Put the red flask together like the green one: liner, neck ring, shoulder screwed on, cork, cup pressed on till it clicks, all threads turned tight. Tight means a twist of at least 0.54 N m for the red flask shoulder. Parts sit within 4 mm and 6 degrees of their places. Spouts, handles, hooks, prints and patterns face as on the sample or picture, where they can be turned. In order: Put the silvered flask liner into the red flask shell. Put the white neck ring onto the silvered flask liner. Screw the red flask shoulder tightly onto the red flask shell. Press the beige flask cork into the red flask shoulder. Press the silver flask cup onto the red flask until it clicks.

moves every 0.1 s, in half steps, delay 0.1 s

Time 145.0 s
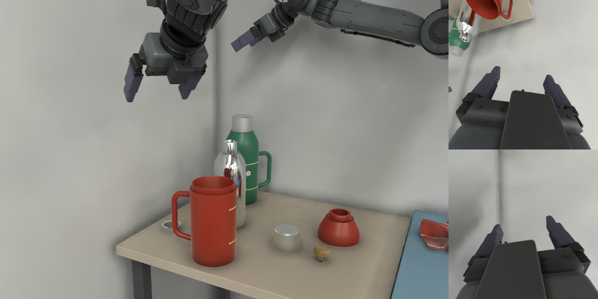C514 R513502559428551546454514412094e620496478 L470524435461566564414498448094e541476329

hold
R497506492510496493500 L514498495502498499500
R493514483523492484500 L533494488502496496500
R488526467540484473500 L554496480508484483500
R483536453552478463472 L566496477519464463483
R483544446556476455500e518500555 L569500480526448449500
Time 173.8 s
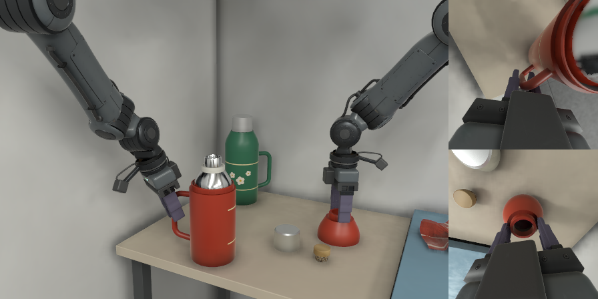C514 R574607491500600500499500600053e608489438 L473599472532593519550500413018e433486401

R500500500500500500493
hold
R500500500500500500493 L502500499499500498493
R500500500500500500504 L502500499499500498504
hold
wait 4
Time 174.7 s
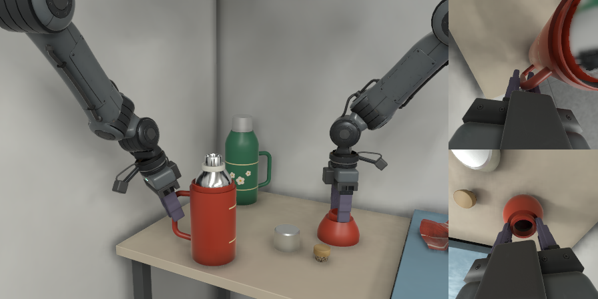C514 R574607491500600501499499600053e608489438 L473599472532593519550501413018e433486401

R498478497 L500500500500500500500
R492456488 L501500497
R481438472 L501500497502500499500
R471428457498500501500 L501500497
R463424445 L501500497500500500500
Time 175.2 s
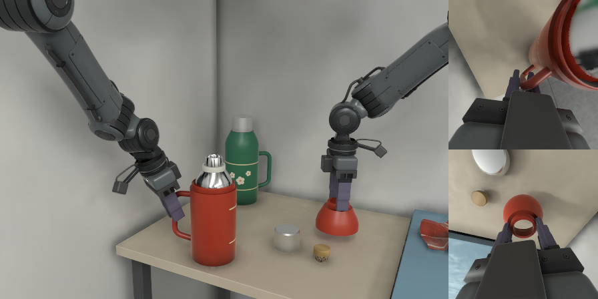C514 R570594485500600500499500600053e614486430 L473599472532592521550502413018e433485400

R459424443
R453428440500492500500
R451428441499482498500 L500500500
R448428444497464499500
R447430446500448500500
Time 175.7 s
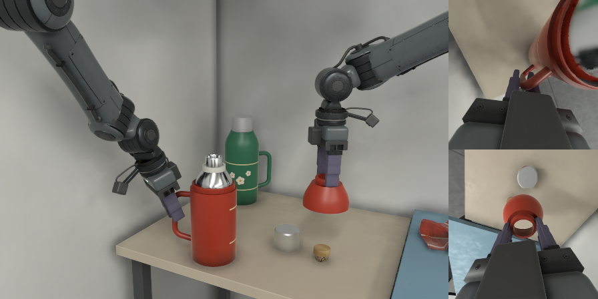C514 R557573469500600500484500599053e617484420 L473599472532592521550503413018e433485400

R442432450500432500500
R437434453498422501500e447530485
R437442468498428501500e398546448
R444454478500438500500e350540396
R445458479499442498500e334520375
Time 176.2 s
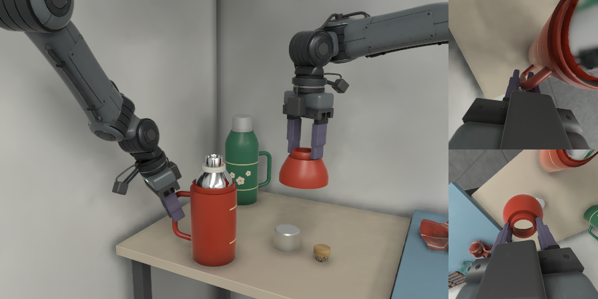C514 R541556459499600501428499569053e598491408 L473599472532592521550503413018e433485400

R439456481499436498500e355498403
R428450493501428497500e397492447
R417450505502422499500e428498483
R410454510500420500500e445506508
R406460518500422500500e444510528
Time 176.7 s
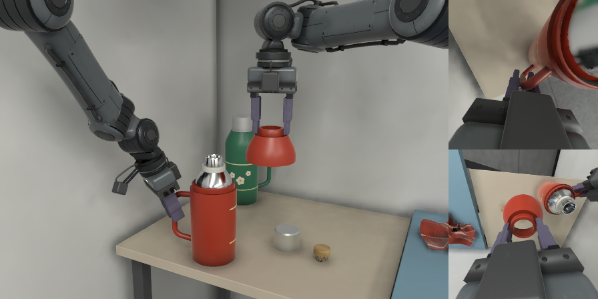C514 R520544458500600500400500508053e570490396 L473599472532592521550503413018e433485400

R406466525500428500500e435512539
R406474529499446503500e443512551
R414486529498464501500e449512556
R436508524500480500500e468512556
R460530515
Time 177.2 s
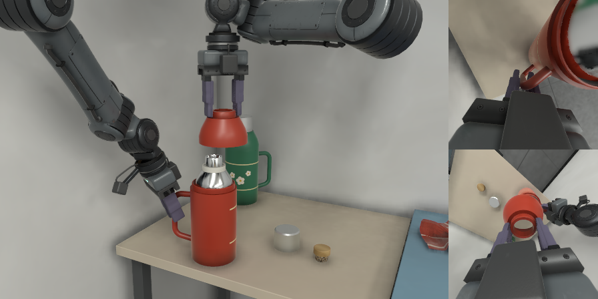C514 R497539465501600500407501464053e556494409 L473599472532592521550503413018e433485400

R480554506
R494574502
R503572501
R503556501
R502538499
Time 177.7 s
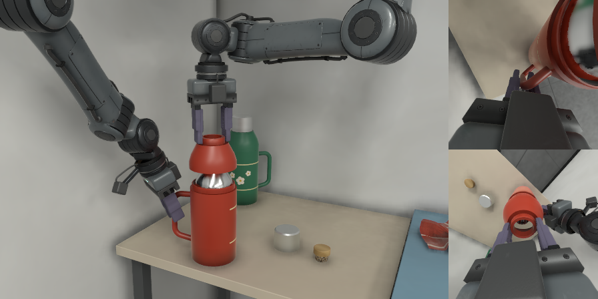C514 R495555466501600500407501464053e565497426 L473599472532592521550503413018e433485400

R502524499
R502512499
hold
hold
R501502502
R502506503
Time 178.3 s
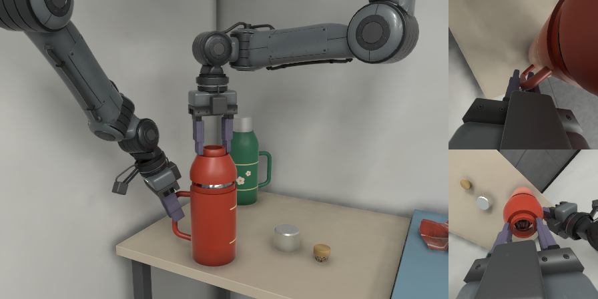C514 R495559466500600500407500464053e568498430 L473599472532592521550503413018e433485400

R503512501
R503514501
R501514502
R500514500
R502512499
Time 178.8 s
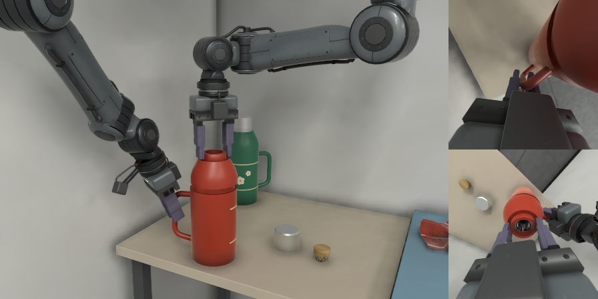C514 R495562467500600500407500464053e570497433 L473599472532592521550503413018e433485400

hold
hold
hold
R500502500502544499500
R501500502500590500500
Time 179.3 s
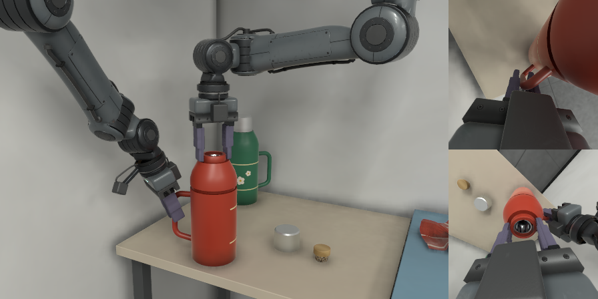C514 R495563466500600500405500467053e571498433 L473599472532592521550503413018e433485400

R501500502500606500500
R501498502500606500500
R500498500500606500500
R500498500500606500500
R500498500500606500500
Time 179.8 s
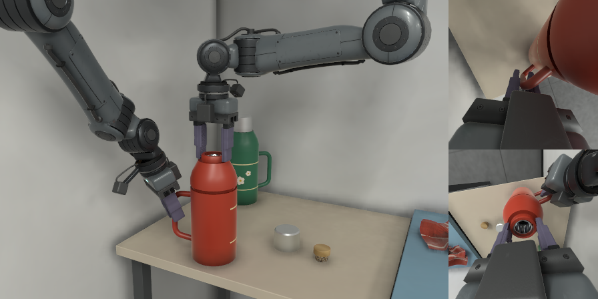C514 R495563467500600500421500562053e575498429 L473599472532592521550503413018e433485400

R500498500499606498500
R500498500500606500500
R500498500500604500500
R500498500500604500500
R500498500500606500500
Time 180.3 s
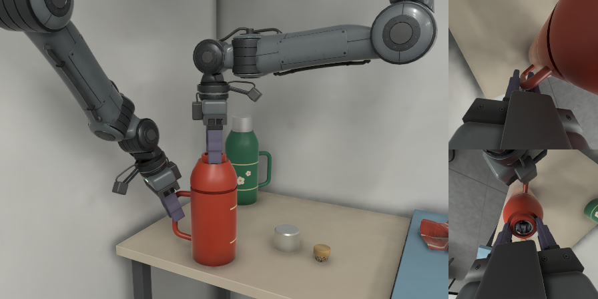C514 R495563467500600500510500600053e576497427 L473599472532592521550502413017e433485400

R500498500500606500500
R498498501500606500500
R498498501500606500500
R500498500500606500500
R500498500500606500500
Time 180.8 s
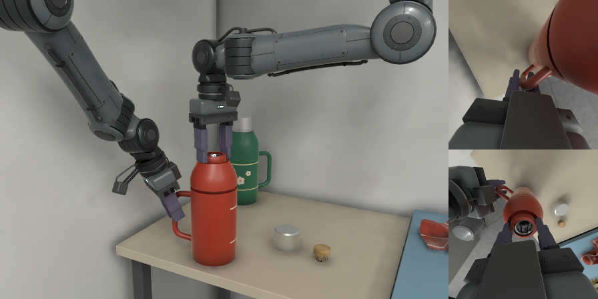C514 R495563467500600500589500545053e574498427 L473599472532592521549502413017e433485400

R500498500500606500500
R498498501500606500500
R499498503500606500500
R501498502502606499500
R500498500502606499500
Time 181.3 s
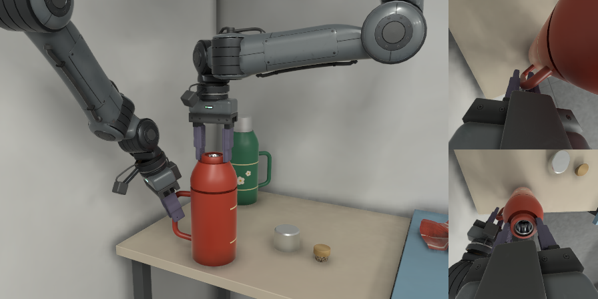C514 R495563467500600499585499448053e569498427 L473599472532592521550502413017e433485400

R500498500500606500500
R500498500500604500500
R500498500503606501500e482498495
R500498500503606501500e499500498
R501498502500606500500e504500502
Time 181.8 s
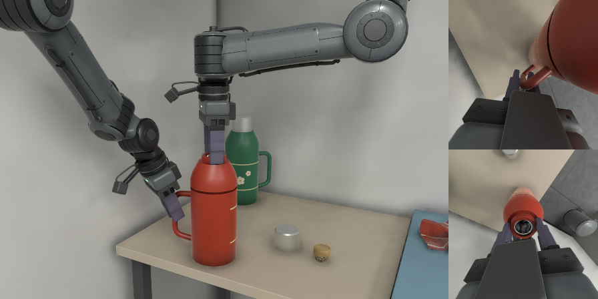C514 R495563466500600500502500400053e563497426 L473599472532592521549503413018e433485400

R501498502500606500500e504500502
R501498502502606499500e499500503
R500498500502606499500e494500502
R499498503502606499500e482498498
R499498503502598499512
